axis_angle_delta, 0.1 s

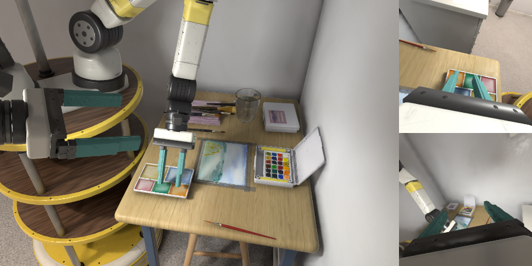R 600 22 371, 12 95 -29, 98 -16 -14, 104. L 489 155 44, 43 -44 -79, -72 -69 0, 40. Camera 1018 -107 665, -65 45 -61, 57 82 0

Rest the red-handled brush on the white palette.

right position: 0.7 2.3 -3.1; rotation: -0.64 0.10 -0.76 5.2; gripper: 6.4
left position: -0.4 0.8 3.2; rotation: -0.02 0.05 1.00 1.0
